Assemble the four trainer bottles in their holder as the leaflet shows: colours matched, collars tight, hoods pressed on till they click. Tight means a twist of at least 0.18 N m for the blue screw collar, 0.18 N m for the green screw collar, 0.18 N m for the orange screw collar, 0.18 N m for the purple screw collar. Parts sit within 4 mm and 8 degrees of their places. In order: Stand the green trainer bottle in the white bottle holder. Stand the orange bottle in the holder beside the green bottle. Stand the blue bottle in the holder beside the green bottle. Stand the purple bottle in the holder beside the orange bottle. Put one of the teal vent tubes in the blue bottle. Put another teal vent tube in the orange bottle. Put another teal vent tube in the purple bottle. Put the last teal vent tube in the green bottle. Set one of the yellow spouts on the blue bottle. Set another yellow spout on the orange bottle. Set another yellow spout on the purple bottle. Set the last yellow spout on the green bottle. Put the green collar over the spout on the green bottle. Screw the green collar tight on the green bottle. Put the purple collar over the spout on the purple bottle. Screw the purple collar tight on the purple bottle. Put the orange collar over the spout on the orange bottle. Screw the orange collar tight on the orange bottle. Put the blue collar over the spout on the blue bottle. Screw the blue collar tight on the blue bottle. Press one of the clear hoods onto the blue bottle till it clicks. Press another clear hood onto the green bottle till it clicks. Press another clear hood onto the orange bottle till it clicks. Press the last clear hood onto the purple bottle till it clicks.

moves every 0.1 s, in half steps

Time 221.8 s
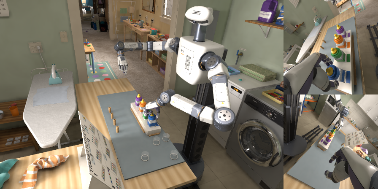C530 R470658613500600499536499407016t515525624i515569626m506543574r490540566l478539559e526617676 L525683496501600500588499453057t515489624i523417625m507417625r490460566l479461559e607637430

L497498499499382503500
L496498500499380503500
L497498499498382501500t500497500i500503500m500502500
L501498502498408501500t500495500i501505500m500505500
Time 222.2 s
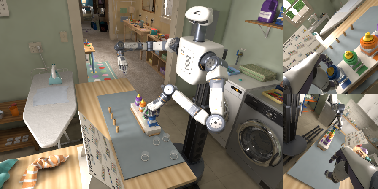C530 R470658613500600499536499407016t515525624i515569626m506543574r490540566l478539559e526618676 L524683496500600501595500531056t515489624i523418625m507417625r490460566l479461559e604655444

L501498502498446501500t500495500
L500498500497478499500t499495500i500505500m500505500
Li500505500m500505500
Lt500496500m500505500
